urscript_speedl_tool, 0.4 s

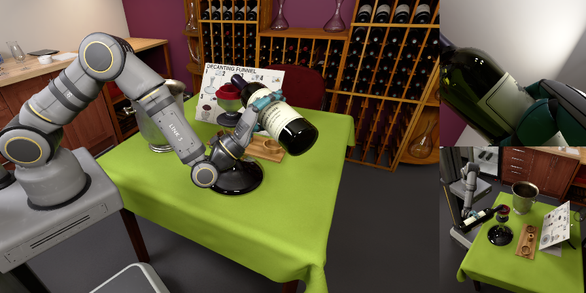R 119 254 523, 89 -1 46, 7 -98 -16, 68, tips 13 -1 104, 19 85 106, 3 74 106. Base. Camera 611, -2 55 83, 100 4 0

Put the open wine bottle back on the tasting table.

speedl(in_tool([-0.017, -0.095, 0.010, -0.02, 0.00, 0.68]), a=5)
rq_move(87)
set_thumb([0.000, 0.000, 0.000])
set_index([0.000, 0.000, 0.000])
set_middle([0.000, 0.000, 0.000])
set_base([0.000, 0.000, 0.000])
